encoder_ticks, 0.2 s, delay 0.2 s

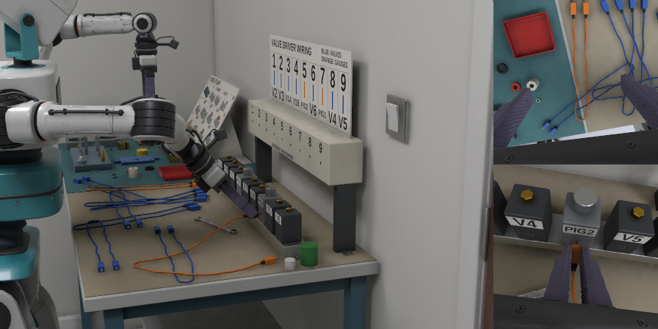R joints 93 26 -111 103 43 -64 92, 590 -76 62, 67 4 -74, 7 -100 0, 13. L joints -14 116 22 100 116 -92 19, 391 437 247, 0 0 -100, 0 -100 0, 128. Torso joints 376. Base. Camera 220 -1800 626, 20 95 -24, 98 -21 -2
3104,2338,783,3220,2534,1315,3095,13,1891,3372,2302,3184,3371,1002,2261,128,376,0,0,2048

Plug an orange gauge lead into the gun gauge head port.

3099,2328,787,3184,2540,1332,3075,0,1884,3375,2304,3179,3373,1005,2258,128,376,0,0,2048
